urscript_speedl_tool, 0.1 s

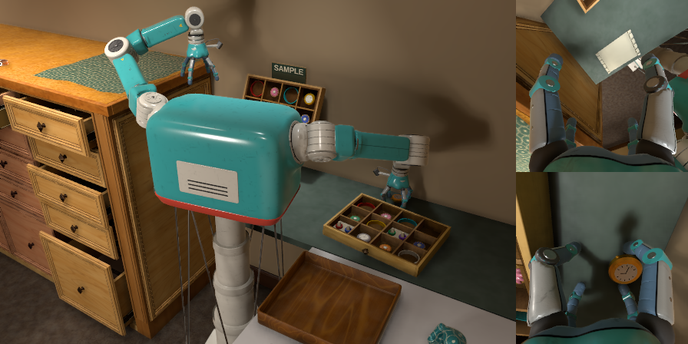R 514 1008 1503, -1 100 0, 96 1 26, 79, tips 0 -46 123, 46 0 123, 0 46 123, -47 0 123. L -232 560 1705, 0 100 0, 93 0 -37, 126, tips 0 73 123, 73 0 123, 0 -73 123, -73 0 123. Base. Camera 1021, -1 50 87, 100 2 0

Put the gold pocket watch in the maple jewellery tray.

speedl(in_tool([0.003, 0.005, -0.010, 0.00, 0.00, 0.00]), a=5) # right
rq_move(113) # right
set_thumb([0.000, 0.020, 0.000]) # right
set_index([-0.020, 0.000, 0.000]) # right
set_middle([0.000, -0.010, -0.009]) # right
set_ring([0.010, 0.000, 0.000]) # right
speedl(in_tool([0.000, 0.000, 0.000, 0.00, 0.00, 0.00]), a=5) # left
rq_move(0) # left
set_thumb([0.000, 0.000, 0.000]) # left
set_index([0.000, 0.000, 0.000]) # left
set_middle([0.000, 0.000, 0.000]) # left
set_ring([0.000, 0.000, 0.000]) # left
set_base([0.000, 0.000, 0.00])
